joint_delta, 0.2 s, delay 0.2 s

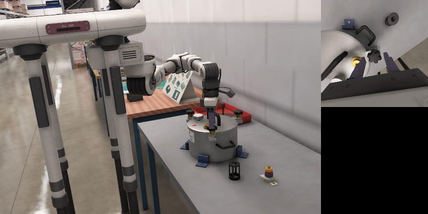R joints -47 94 85 144 83 90 113, 499 -124 199, 0 0 -100, -51 -86 0, 52. Torso joints 690. Base. Camera -26 -1242 660, 25 92 -29, 95 -29 -9

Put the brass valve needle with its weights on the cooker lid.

R597518491404482505498476 B500500500
